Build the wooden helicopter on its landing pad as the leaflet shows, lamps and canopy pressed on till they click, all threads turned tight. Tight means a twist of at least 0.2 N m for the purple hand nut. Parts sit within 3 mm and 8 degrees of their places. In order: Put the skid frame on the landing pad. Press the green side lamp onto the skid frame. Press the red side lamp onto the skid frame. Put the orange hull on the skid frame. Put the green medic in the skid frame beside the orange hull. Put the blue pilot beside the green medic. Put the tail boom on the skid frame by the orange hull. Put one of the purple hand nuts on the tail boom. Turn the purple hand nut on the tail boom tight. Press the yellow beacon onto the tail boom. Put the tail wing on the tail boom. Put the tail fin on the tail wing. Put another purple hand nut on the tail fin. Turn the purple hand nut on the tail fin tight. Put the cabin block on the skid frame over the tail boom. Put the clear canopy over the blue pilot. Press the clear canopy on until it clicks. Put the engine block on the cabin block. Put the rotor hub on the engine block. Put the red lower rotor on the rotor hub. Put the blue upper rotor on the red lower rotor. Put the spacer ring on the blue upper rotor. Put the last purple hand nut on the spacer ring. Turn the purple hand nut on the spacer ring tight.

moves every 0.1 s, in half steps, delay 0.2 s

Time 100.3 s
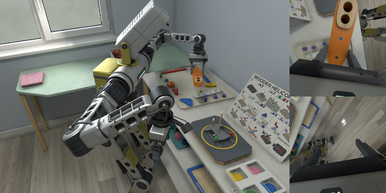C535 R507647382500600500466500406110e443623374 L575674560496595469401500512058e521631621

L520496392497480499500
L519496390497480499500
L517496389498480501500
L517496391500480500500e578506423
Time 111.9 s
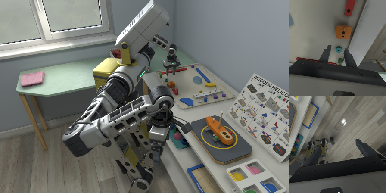C535 R507647382500600500466500406110e443623374 L538708628498599512403501475042e481614623

L450504578509502500500
L459504565507500501500
L472502547505500502500
L481500529
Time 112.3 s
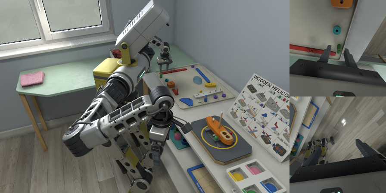C535 R507647382500600500466500406110e443623374 L526709646496598518403501476042e474612621

L492500515
hold
hold
L499500498
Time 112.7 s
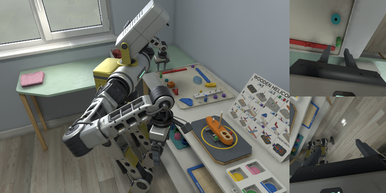C535 R507647382500600500466500406110e443623374 L523709652496598520403500477042e472612620

hold
hold
hold
L498518501501500502497
L499536503501502502500
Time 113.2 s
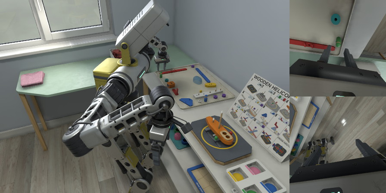C535 R507647382500600500466500406110e443623374 L523709652496598520403500477042e472612620

L501544502e514524511
L498542501
L499536498
L500526500
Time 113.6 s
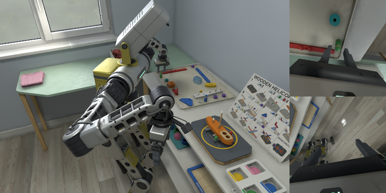C535 R507647382500600500466500406110e443623374 L523717652495598520403500477039e475615622

L500514500
hold
L500500500
L500500500502500499461
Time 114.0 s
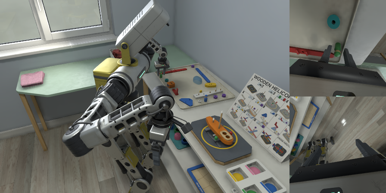C535 R507647382500600500466500406110e443623374 L523721652495598520403500477039e477617623

hold
L500500500500500500500
L500500500
hold
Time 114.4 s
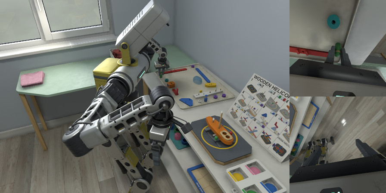C535 R507647382500600500466500406110e443623374 L523721652495598521403500477019e477617623

hold
L509490487500502500500
L520480472500504500500
L534466452500508500500
L545456438500512500500
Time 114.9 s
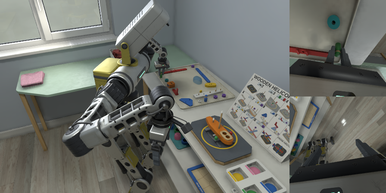C535 R507647382500600500466500406110e443623374 L523721651495598521402500478019e477617623

L551450428500514500500e505486497
L554448424500514500500e509494500
L555446422500514500500e514496502
L554448420498514501500e522502505
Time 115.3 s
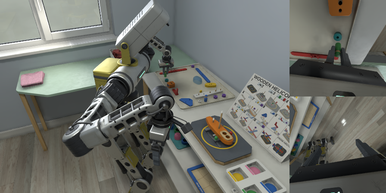C535 R507647382500600500466500406110e443623374 L532712639497598521401500486019e478613622

L553450418498512501500e526506507
L552450416500514500500e536512509
L551450414500514500500
L551452414497514499500
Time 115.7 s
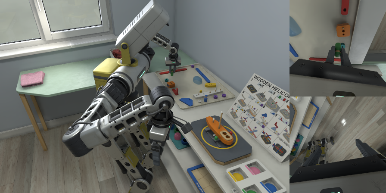C535 R507647382500600500466500406110e443623374 L544701622499598521400500496019e482614623

L549454413498514501500
L548454412500514500500
L548456412500514500500
L547458410500514500500
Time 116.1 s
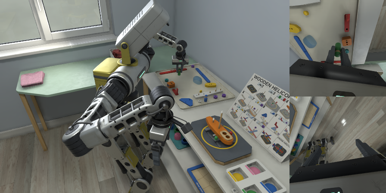C535 R507647382500600500466500406110e443623374 L554690603501598521400500506019e493617625

L544458409500514500500
L543458407500514500500
L542462405500514500500
L540466404500514500500
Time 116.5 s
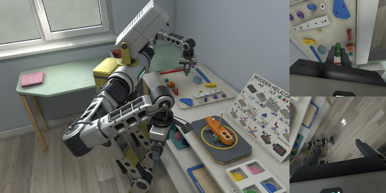C535 R507647382500600500466500406110e443623374 L564681584503598521401500517019e512626624

L534468401499514498500
L529472396497514499500e600520428
L525478394500514500500e590496429
L521482394500514500500e582480422
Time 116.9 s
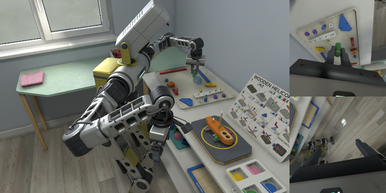C535 R507647382500600500466500406110e443623374 L572673564506598521404500527019e535637613

L513490391500514500500e572472420
Re500502500 L508494389498514501500e560462419
L508498389498514501500e552456416
L509500391499514498500e543448412
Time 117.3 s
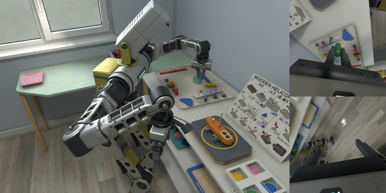C535 R507647382500600500466500406110e443623374 L577669541507598520407500536019e553634596

L513500391499514498500e534440407
L517500391498514501500e526444404
L523500393498514501500e521462403
L527500393497514499500
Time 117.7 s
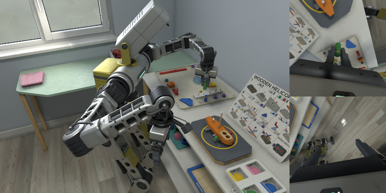C535 R507647382500600500466500406110e443623374 L579669517510598519411500546019e563623577

L532502393499514498500
L533502395500514500500
L535502396498514501500
L538502396497516499500
